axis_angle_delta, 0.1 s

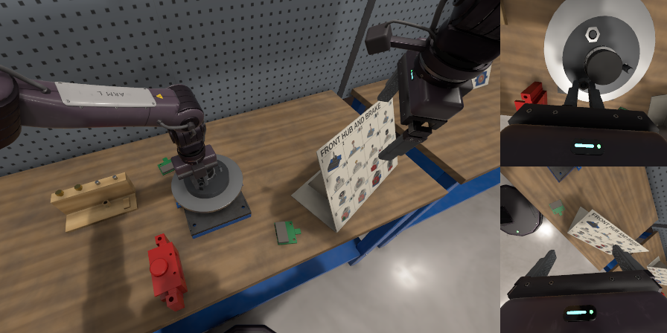R 444 -235 454, 29 0 -96, 94 -19 28, 110. L 541 148 143, 0 0 -100, 46 -89 0, 18. Base. Head 0 50. Camera 133 0 716, 64 0 -77, 0 -100 0

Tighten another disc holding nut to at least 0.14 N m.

right position: 0.0 0.0 0.0
left position: 0.0 0.0 0.0; rotation: -0.53 -0.36 0.77 0.1; gripper: 3.3
base: 0.0 0.0 0.0
